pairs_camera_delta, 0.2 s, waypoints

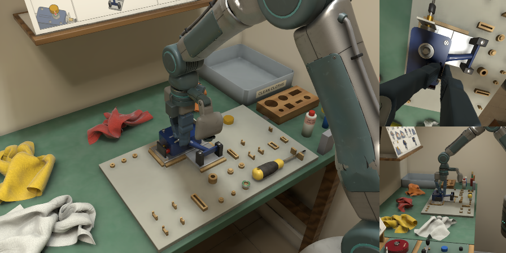R -17 37 971, -1 80 61, 57 50 -65, 8. Base. Camera 695, 0 -80 -60

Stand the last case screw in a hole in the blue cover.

position x=+0 y=+0 z=+1 rotation rx=-0.1 ry=+0.2 rz=+0.0 grip=+1 | base forward=+0 left=+0 turn_left=+0.0
